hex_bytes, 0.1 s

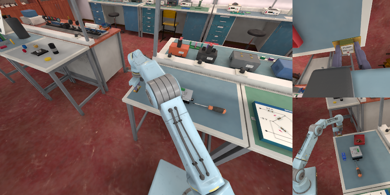R -54 511 566, -1 100 0, -41 0 -91, 28. Camera 599, 0 75 67, 100 0 0

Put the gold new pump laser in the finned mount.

9107A27F08007FB66DB03
